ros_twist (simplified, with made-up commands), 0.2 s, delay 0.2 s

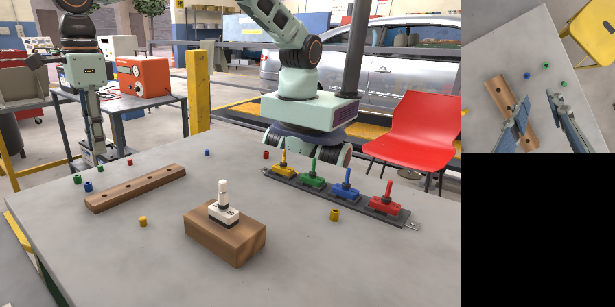R 688 -99 981, 3 -1 -100, -19 -98 0, 34. Base. Camera 917 512 1201, -67 -63 -39, -68 73 -1

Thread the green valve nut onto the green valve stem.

twist: {linear: {x: 0.057, y: -0.056, z: -0.125}, angular: {x: 0.00, y: -0.02, z: -0.05}}
gripper: {position: 0.034}
cmd_vel: {linear: {x: 0.000, y: 0.000}, angular: {z: 0.00}}
